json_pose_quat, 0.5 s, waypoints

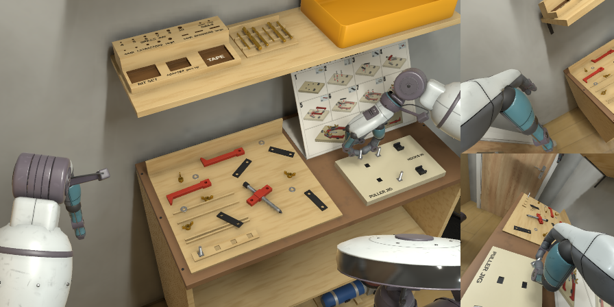R 694 -306 86, -2 3 -100, 21 98 3, 0, tips 24 44 133, 27 68 135, 9 55 81. L 643 495 317, 0 0 -100, -100 0 0, 119, tips 22 14 152, 30 -130 154, 6 -130 154. Base. Camera -136 444 1195, 64 -26 -72, -40 -92 -2
{"right": {"position": [0.694, -0.306, 0.086], "rotation": [0.013, -0.107, -0.994, -0.015], "gripper": 0.000, "thumb": [0.024, 0.044, 0.133], "index": [0.027, 0.068, 0.135], "middle": [0.009, 0.055, 0.081]}, "left": {"position": [0.643, 0.495, 0.317], "rotation": [0.001, 0.708, -0.707, 0.000], "gripper": 0.119, "thumb": [0.022, 0.014, 0.152], "index": [0.030, -0.130, 0.154], "middle": [0.006, -0.130, 0.154]}, "base": [0.000, 0.000, 0.000]}

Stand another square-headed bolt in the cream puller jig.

{"right": {"position": [0.696, -0.339, 0.084], "rotation": [0.034, -0.367, -0.925, 0.095], "thumb": [0.024, 0.048, 0.131], "index": [0.028, 0.065, 0.133], "middle": [0.009, 0.054, 0.082]}, "left": {"position": [0.644, 0.495, 0.317]}}
